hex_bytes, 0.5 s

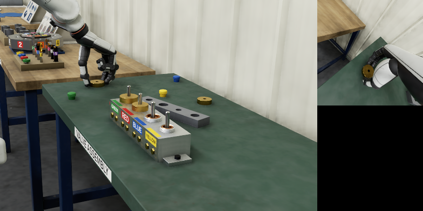R -215 403 1529, 0 100 -1, 77 1 64, 53, tips 21 28 177, 34 103 178, 9 103 178, -14 57 94, -30 55 84. Base. Camera 1275, 1 31 95, 100 -3 0

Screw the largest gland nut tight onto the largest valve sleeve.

800800800800800800C1480E8C07DE7F479A7E88007B67E08018017CF8078117CA800800800
